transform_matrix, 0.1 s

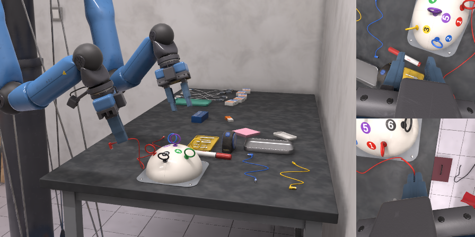R 527 -85 125, 26 24 -94, 66 -75 -1, 1. L 534 153 175, 40 -6 -91, -81 -48 -33, 38. Base. Camera 1337 -813 442, -63 74 -24, 76 65 0
right matrix: 0.707 0.659 0.257 0.527 0.615 -0.752 0.238 -0.085 0.350 -0.011 -0.937 0.125; gripper: 0.001
left matrix: 0.417 -0.814 0.404 0.534 -0.877 -0.477 -0.056 0.153 0.238 -0.331 -0.913 0.175; gripper: 0.038
base: 0.000 0.000 0.000

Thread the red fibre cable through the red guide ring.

right matrix: 0.826 0.502 0.258 0.533 0.442 -0.860 0.257 -0.083 0.351 -0.098 -0.931 0.121; gripper: 0.000
